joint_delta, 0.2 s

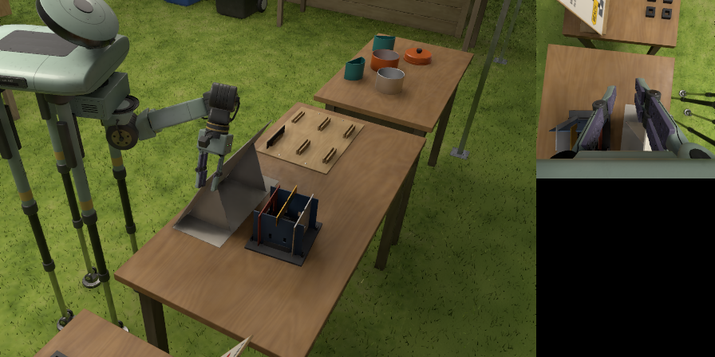R joints -14 107 61 85 63 96 21, 625 -347 305, -10 -41 -90, -97 23 0, 30. Torso joints 609. Base. Camera 944 -1447 1183, -11 79 -60, 99 16 3

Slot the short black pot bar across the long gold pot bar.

R483519485501489507472500 B500500500
